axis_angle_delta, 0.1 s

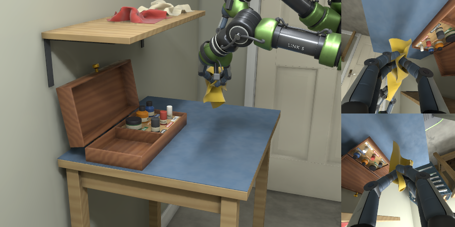R 350 -84 314, 14 31 -94, -91 42 0, 0, tips 0 -5 145, 12 3 147, -12 4 147. L 349 70 235, 11 -63 -77, 99 17 0, 0, tips 0 8 146, 12 -5 146, -12 -4 148. Base. Camera 92 1270 559, 30 -90 -33, -95 -31 0

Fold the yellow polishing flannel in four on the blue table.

right position: 0.0 0.0 1.7; thumb: 0.0 1.7 -0.9; index: 0.0 -1.4 -0.6; middle: 0.0 -1.3 -0.6
left position: 0.0 0.0 1.7; thumb: 0.0 -1.9 -1.0; index: 0.0 1.3 -0.6; middle: 0.0 1.6 -0.8
